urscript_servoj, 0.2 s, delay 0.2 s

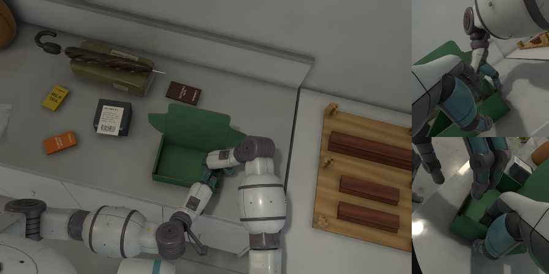R joints 15 37 -2 100 67 -92 -69, 516 -366 30, -2 -11 -99, 17 98 -11, 14, tips 22 43 151, 30 77 154, 6 79 154. L joints 40 5 -89 109 -34 -83 73, 418 -314 100, 49 -18 -86, -80 29 -52, 70, tips 21 -12 153, 30 -103 155, 6 -103 155. Torso joints 561. Base. Camera 31 -229 1342, 43 -5 -90, 7 -99 9
servoj([0.2586, 0.6435, -0.0426, 1.7443, 1.1666, -1.6075, -1.1960]) # right
rq_move(224) # right
set_thumb([0.022, 0.043, 0.151]) # right
set_index([0.030, 0.077, 0.154]) # right
set_middle([0.006, 0.079, 0.154]) # right
servoj([0.6904, 0.0830, -1.5505, 1.9046, -0.5867, -1.4438, 1.2718]) # left
rq_move(104) # left
set_thumb([0.021, -0.012, 0.153]) # left
set_index([0.030, -0.103, 0.155]) # left
set_middle([0.006, -0.103, 0.155]) # left
set_torso([0.561])
set_base([0.000, 0.000, 0.0000])

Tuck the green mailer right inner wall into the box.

servoj([0.2560, 0.6401, -0.0454, 1.7375, 1.1664, -1.6034, -1.2017]) # right
rq_move(254) # right
set_thumb([0.025, 0.063, 0.145]) # right
set_index([0.030, 0.065, 0.151]) # right
set_middle([0.006, 0.073, 0.152]) # right
servoj([0.6881, 0.0555, -1.5567, 1.8470, -0.6033, -1.4174, 1.2960]) # left
rq_move(105) # left
set_thumb([0.021, -0.013, 0.153]) # left
set_base([0.000, 0.000, -0.0001])
